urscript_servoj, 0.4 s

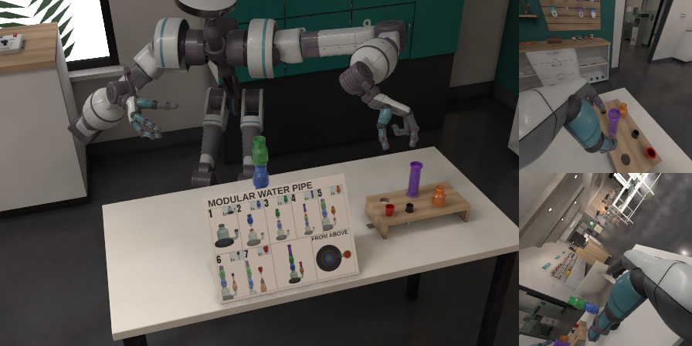R joints 67 45 -19 133 56 -50 105, 674 -65 1070, 14 98 -11, 98 -16 -13, 119, tips 21 -14 152, 30 130 154, 6 130 155. L joints 26 98 15 109 53 -92 136, 667 703 1007, 50 13 -85, 27 -96 1, 44, tips 21 -14 153, 21 -102 154, 9 -54 92. Torso joints 288. Base. Camera 2367 525 1979, -83 -14 -54, -14 99 -4
servoj([1.1755, 0.7824, -0.3276, 2.3268, 0.9804, -0.8813, 1.8363]) # right
rq_move(0) # right
set_thumb([0.021, -0.014, 0.152]) # right
set_index([0.030, 0.130, 0.154]) # right
set_middle([0.006, 0.130, 0.155]) # right
servoj([0.4503, 1.7183, 0.2576, 1.9067, 0.9197, -1.6142, 2.3702]) # left
rq_move(162) # left
set_thumb([0.021, -0.014, 0.153]) # left
set_index([0.021, -0.102, 0.154]) # left
set_middle([0.009, -0.054, 0.092]) # left
set_torso([0.288])
set_base([0.000, 0.000, 0.0000])

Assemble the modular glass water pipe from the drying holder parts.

servoj([0.3748, 1.7297, 0.2371, 1.8317, 0.8892, -1.5914, 2.4542]) # left
rq_move(161) # left
set_middle([0.009, -0.055, 0.092]) # left
